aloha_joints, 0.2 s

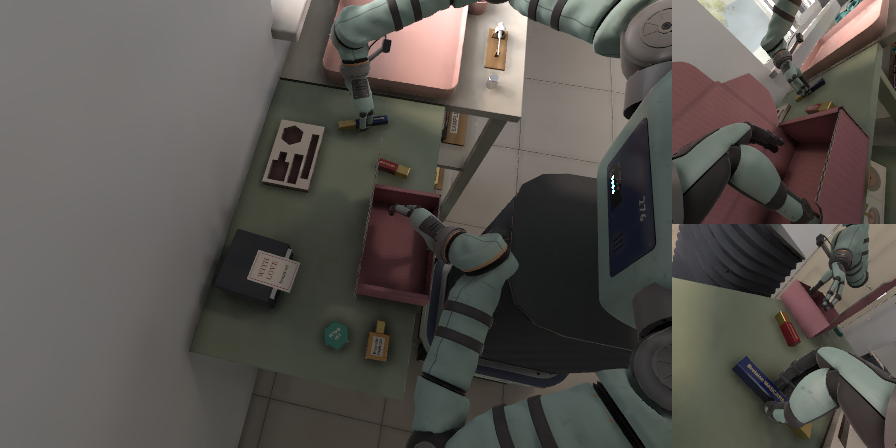R joints 69 58 -71 68 149 -88 -73, 527 -257 16, -1 0 -100, -36 93 0, 14, tips 13 25 104, 18 51 106, 4 52 105. L joints 59 43 -76 136 34 -90 98, 381 4 63, 20 -14 -97, -79 56 -24, 81, tips 13 10 103, 18 -89 104, 3 -90 105. Torso joints 186. Base. Camera 459 308 819, 9 -35 -93, -98 -21 -2
[1.037, 0.749, -1.319, 2.376, 0.596, -1.568, 1.704, 1.00, 0.013, 0.010, 0.103, 0.018, -0.089, 0.104, 0.003, -0.090, 0.105, 1.212, 1.016, -1.234, 1.192, 2.602, -1.528, -1.271, 0.18, 0.013, 0.025, 0.104, 0.018, 0.051, 0.106, 0.004, 0.052, 0.105, 0.186, 0.000, 0.000, 0.000]

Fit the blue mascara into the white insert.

[1.037, 0.749, -1.319, 2.376, 0.596, -1.568, 1.704, 1.00, 0.013, 0.010, 0.103, 0.018, -0.089, 0.104, 0.003, -0.089, 0.105, 1.212, 1.016, -1.234, 1.192, 2.602, -1.528, -1.271, 0.14, 0.013, 0.025, 0.104, 0.018, 0.049, 0.105, 0.004, 0.049, 0.105, 0.186, 0.000, 0.000, 0.000]
